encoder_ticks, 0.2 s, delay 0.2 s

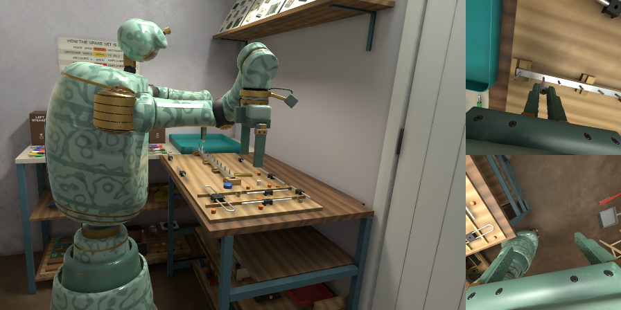R joints 97 -24 59 114 8 163 15, 412 -390 271, 0 0 -100, 0 -100 0, 110. L joints 125 86 -117 81 125 -104 38, 426 607 130, 1 0 -100, 18 -98 0, 14. Torso joints 250. Base. Camera 207 -1095 440, 22 95 -23, 98 -21 6
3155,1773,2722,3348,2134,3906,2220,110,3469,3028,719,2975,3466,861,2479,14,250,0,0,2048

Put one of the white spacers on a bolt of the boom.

3155,1773,2722,3348,2134,3906,2220,110,3460,3041,717,2993,3454,877,2477,0,250,0,0,2048
